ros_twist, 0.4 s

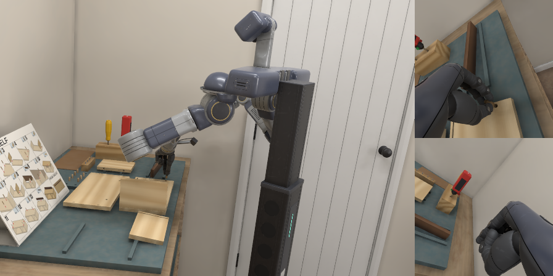R 442 -309 256, 40 14 -91, 85 31 42, 0, tips 21 44 80, 18 48 125, 6 44 75, -10 40 66, -22 39 60. L 398 23 79, 1 0 -100, -70 71 0, 0, tips 15 -38 124, 24 -54 126, 6 -52 126, -10 -41 64, -22 -39 57. Base. Camera -563 1378 678, 48 -84 -25, -85 -52 10

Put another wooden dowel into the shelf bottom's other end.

right_twist: {linear: {x: 0.000, y: 0.000, z: 0.000}, angular: {x: 0.00, y: 0.00, z: 0.00}}
right_gripper: {position: 0.000}
right_thumb: {thumb_x: 0.000, thumb_y: 0.000, thumb_z: 0.000}
right_index: {index_x: 0.000, index_y: 0.000, index_z: 0.000}
right_middle: {middle_x: 0.000, middle_y: 0.000, middle_z: 0.000}
right_ring: {ring_x: 0.000, ring_y: 0.000, ring_z: 0.000}
right_little: {little_x: 0.000, little_y: 0.000, little_z: 0.000}
left_twist: {linear: {x: 0.001, y: 0.000, z: -0.004}, angular: {x: -0.01, y: 0.01, z: 0.00}}
left_gripper: {position: 0.000}
left_thumb: {thumb_x: 0.000, thumb_y: 0.000, thumb_z: 0.000}
left_index: {index_x: 0.000, index_y: 0.000, index_z: 0.000}
left_middle: {middle_x: 0.000, middle_y: 0.000, middle_z: 0.000}
left_ring: {ring_x: 0.000, ring_y: 0.000, ring_z: 0.000}
left_little: {little_x: 0.000, little_y: 0.000, little_z: 0.000}
cmd_vel: {linear: {x: 0.000, y: 0.000}, angular: {z: 0.000}}
